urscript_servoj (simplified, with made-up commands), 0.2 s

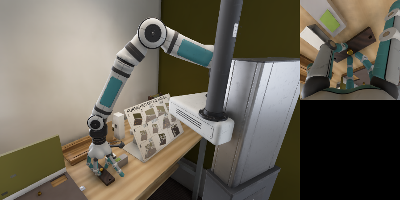R joints -71 60 93 3 26 -44, 232 527 835, -1 2 -100, -39 92 3, 31, tips 0 -24 146, 111 -36 131, 14 19 147, -14 19 146, -113 -37 129. Torso joints 816. Base. Camera -384 571 1387, 85 -40 -33, -42 -91 2
servoj([-1.2452, 1.0389, 1.6208, 0.0472, 0.4604, -0.7650])
rq_move(205)
set_thumb([0.000, -0.024, 0.146])
set_index([0.111, -0.036, 0.131])
set_middle([0.014, 0.019, 0.147])
set_ring([-0.014, 0.019, 0.146])
set_little([-0.113, -0.037, 0.129])
set_torso([0.816])
set_base([0.000, 0.000, 0.0000])

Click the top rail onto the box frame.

servoj([-1.2451, 1.0392, 1.6206, 0.0471, 0.4579, -0.7651])
rq_move(212)
set_thumb([0.000, -0.021, 0.146])
set_index([0.113, -0.037, 0.129])
set_middle([0.012, 0.016, 0.147])
set_ring([-0.012, 0.017, 0.146])
set_little([-0.112, -0.037, 0.130])
